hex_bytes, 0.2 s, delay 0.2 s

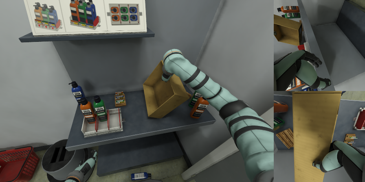R 194 331 520, 45 29 85, -43 90 -9, 0, tips 14 34 104, 18 45 105, 3 44 105. L -245 624 174, -48 65 59, -76 3 -65, 45, tips 13 -10 104, 17 -68 106, 3 -68 105. Base. Head -11 38. Camera 1434, 1 67 74, 100 -1 0

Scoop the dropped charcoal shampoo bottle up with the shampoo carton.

8027D07E5800800800FFF800800800800800800800800800800800800800800800714800800800800800800800800800800800800800800
